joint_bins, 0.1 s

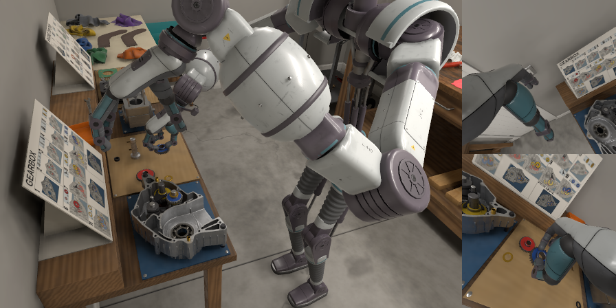R joints 48 51 -62 112 27 -69 60, 634 -202 98, 1 0 -100, 100 0 1, 11, tips 24 35 134, 28 78 135, 9 56 78. L joints 75 46 -36 101 54 -100 33, 729 301 522, 0 0 -100, -100 0 0, 119, tips 22 14 152, 30 -130 154, 6 -130 154. Torso joints 567. Base. Camera 773 870 895, -29 -74 -61, -94 35 3

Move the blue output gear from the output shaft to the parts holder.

125 129 127 125 125 134 129 0 128 128 128 128 128 128 128 128 128 128 128 128 128 128 128 128 255 128 128 128 128 128 128 128 128 128 128 128 128 128
